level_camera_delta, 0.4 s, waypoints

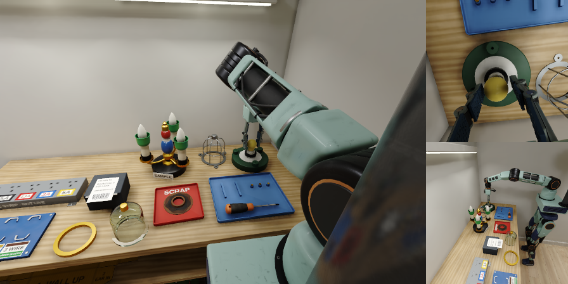R 190 476 796, 0 100 0, -95 0 -30, 54. Base. Camera 580, 1 51 86, 100 -2 0

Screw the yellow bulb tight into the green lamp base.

R501500500500465500500
